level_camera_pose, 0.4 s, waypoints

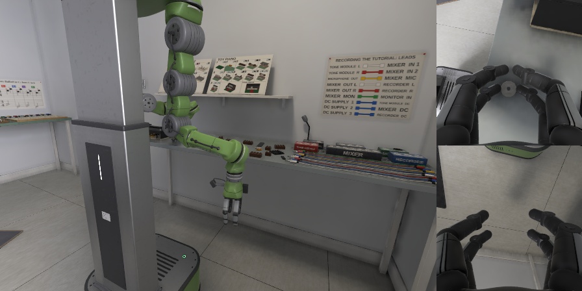R 64 447 685, 0 100 0, 23 0 97, 60, tips 18 -38 147, 18 38 147, -18 38 147, -18 -38 147. L -301 289 1340, -55 82 16, 28 0 96, 4, tips 18 11 144, 18 -9 143, -18 -20 147, -18 19 147. Base. Camera 1107, 1 24 97, 100 -2 0
R516612421500600500523500597060t500500500i500500500m500500500r500500500 L425572585445582516528500596004t500500500i500500500m500500500r500500500 B500500500

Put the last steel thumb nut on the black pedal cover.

L425566585445582516528500596019t500506502i500491503m500505500r500497500
